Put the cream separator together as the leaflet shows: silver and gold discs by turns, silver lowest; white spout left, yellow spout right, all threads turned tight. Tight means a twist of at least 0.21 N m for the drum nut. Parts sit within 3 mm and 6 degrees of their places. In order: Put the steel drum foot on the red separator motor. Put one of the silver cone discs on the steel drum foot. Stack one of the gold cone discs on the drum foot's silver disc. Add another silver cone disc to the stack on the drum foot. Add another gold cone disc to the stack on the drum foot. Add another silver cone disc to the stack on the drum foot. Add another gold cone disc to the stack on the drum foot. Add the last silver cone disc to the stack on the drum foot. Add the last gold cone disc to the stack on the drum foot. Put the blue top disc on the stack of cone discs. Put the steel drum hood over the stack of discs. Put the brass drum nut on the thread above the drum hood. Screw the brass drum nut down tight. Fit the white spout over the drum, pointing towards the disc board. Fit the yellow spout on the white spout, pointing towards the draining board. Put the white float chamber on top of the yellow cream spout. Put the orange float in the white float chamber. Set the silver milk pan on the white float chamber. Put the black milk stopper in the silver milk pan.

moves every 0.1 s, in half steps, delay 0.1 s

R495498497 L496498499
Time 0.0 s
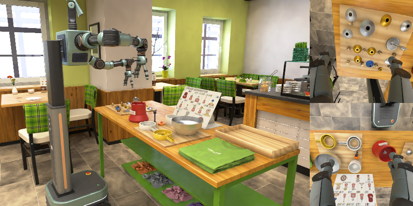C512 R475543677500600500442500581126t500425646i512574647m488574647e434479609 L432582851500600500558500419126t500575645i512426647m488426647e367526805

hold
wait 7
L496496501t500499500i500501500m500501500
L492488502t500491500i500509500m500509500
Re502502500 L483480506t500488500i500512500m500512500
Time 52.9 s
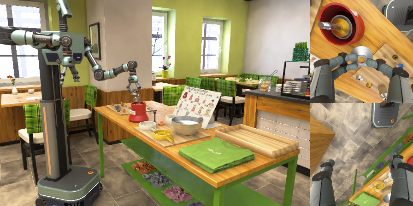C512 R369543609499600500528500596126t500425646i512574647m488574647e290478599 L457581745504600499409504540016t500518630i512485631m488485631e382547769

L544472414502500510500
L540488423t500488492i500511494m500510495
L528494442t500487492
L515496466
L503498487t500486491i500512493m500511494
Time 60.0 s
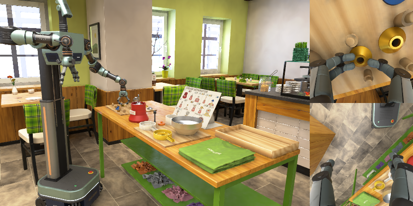C512 R369542609499600500528500596126t500425646i512574647m488574647e291478599 L418633849500600500401500489026t500522630i512479631m488479631e348536851

L500500502t500495500m500505500
Li500505500m500505500
Lt500501500i500501500m500501500
Lt500498498i500503498m500502499
L499500502
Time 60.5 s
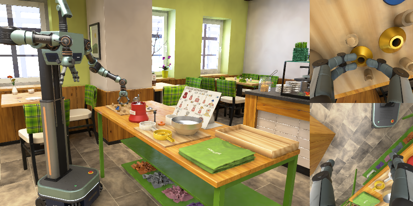C512 R369542609500600500528500596126t500425646i512574647m488574647e290478599 L418633849500600500401500489019t500519629i512483631m488484630e349536850

L498496500t500497498i500503499m500502499
L498490500
L498480500t500497499m500502499
L500468498t500496499i500503499m500503499
L505444486i500504499m500504499
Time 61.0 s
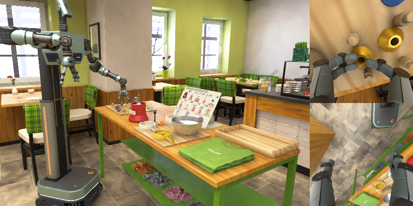C512 R369542609499600500528500596126t500425646i512574647m488574647e290478599 L418629849500600500401500489017t500518629i512484630m488484630e348533853

L511428469t500495498
L521432440t500494497i500505498m500505498
L531444415t500493497i500506498m500506498
L536454401i500506497m500506497
L536458399
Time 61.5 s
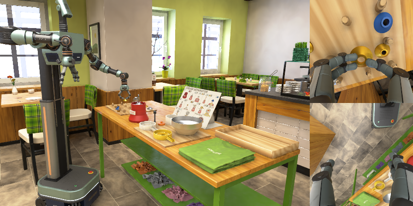C512 R369542609499600500528500596126t500425646i512574647m488574647e290478599 L426613830500600500401500489017t500518630i512484631m488484631e351533853

L537456397t500492496i500507497m500507497
L536456401t500491495i500508496m500508496
L536458401
L538456399t500490494
L538458399
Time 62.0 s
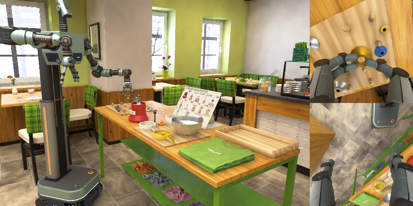C512 R369542609499600500528500596126t500425646i512574647m488574647e290478599 L435603806500600500401500489017t500518630i512485631m488484631e360549831

L538458399t500489494i500509496m500509496
L536458401
L536456401t500488493i500510495m500510495
L535458402498500492500
L535458402496500484500t500487492i500511495m500511495
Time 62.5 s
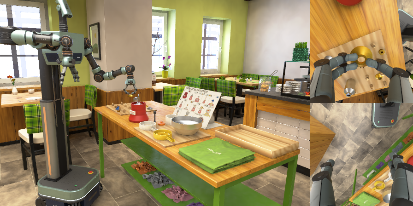C512 R369543609499600500528500596126t500425646i512574647m488574647e290478599 L445592779502600499401501489016t500518630i512485631m488485631e371555802

L535456402496500484500
L536456401497500488500t500486491i500511494m500511494
L536458399
L538458399t500485490i500512493m500512493
L540466400502500508500t500484490m500513493
